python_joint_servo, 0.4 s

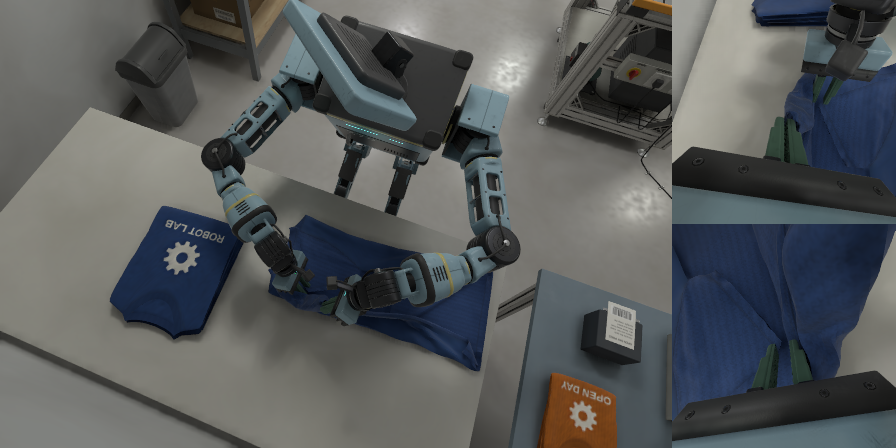R joints 105 26 -79 84 -94 70 -37, 583 -44 38, 8 41 -91, 100 2 9, 17. L joints 115 27 -77 80 -87 66 -43, 637 45 152, 22 -53 -82, -97 0 -26, 3. Torso joints 365. Base. Camera 859 118 1159, -41 -12 -91, -36 93 4
right.servo_j([1.832, 0.453, -1.378, 1.474, -1.645, 1.222, -0.640])
right.gripper.move(0.017)
left.servo_j([2.002, 0.470, -1.338, 1.398, -1.517, 1.153, -0.758])
left.gripper.move(0.003)
torso.move(0.365)
base.move(0.000, 0.000, 0.000)

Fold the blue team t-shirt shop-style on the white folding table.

right.servo_j([1.874, 0.551, -1.298, 1.526, -1.492, 1.332, -0.665])
right.gripper.move(0.024)
left.gripper.move(0.006)
